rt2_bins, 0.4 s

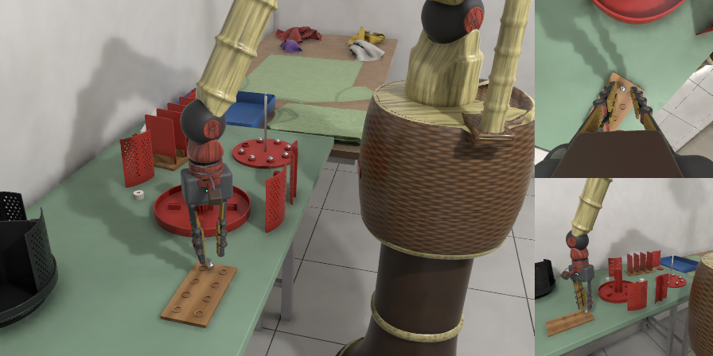R 532 313 58, -1 -1 -100, -93 -36 1, 28. Base. Camera 376 1228 699, 4 -89 -46, -100 -5 1

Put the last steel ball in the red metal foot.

0 128 129 127 128 128 128 202 128 128 128
